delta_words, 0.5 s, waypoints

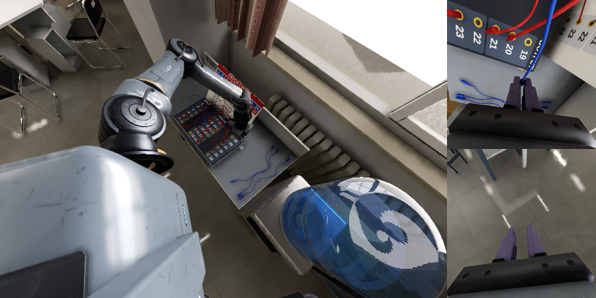R -430 924 -144, -51 86 -9, -29 -7 96, 24. L 104 806 391, 9 99 -8, 68 0 73, 10. Base. Head 74 69. Camera 1745, 0 93 36, 100 0 0

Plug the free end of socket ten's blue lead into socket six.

R right 0 L left 79 up 83 away 34 tipnear 8 cw 24 tipright 26 close 9 B500500500
